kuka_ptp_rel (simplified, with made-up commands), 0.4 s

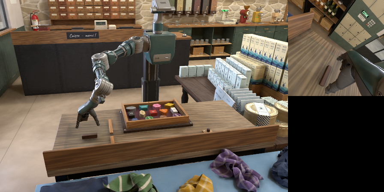R joints 72 57 -77 58 47 -87 98, 579 -567 84, 1 3 -100, -8 -100 -3, 64, tips 15 -7 124, 15 101 125, 6 43 74, -10 40 66, -21 39 60. Torso joints 743. Base. Camera 1646 -576 699, -88 26 -40, 28 96 1

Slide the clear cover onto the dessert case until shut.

PTP_REL {A1 -1.93, A2 -0.89, A3 0.12, A4 -1.41, A5 -0.28, A6 1.95, A7 0.74}
GRIP(63.7)
